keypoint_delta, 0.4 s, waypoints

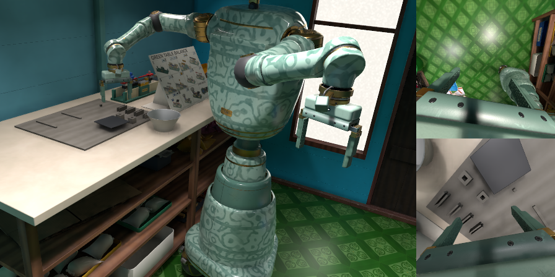R -372 500 1568, 1 100 2, -83 2 -56, 110. L 284 334 750, 0 100 0, -67 0 74, 110. Base. Camera 603, 3 39 92, 100 -7 0

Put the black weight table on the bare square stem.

R500542379474494549540507471 L500500500500500500500500500 B500500500
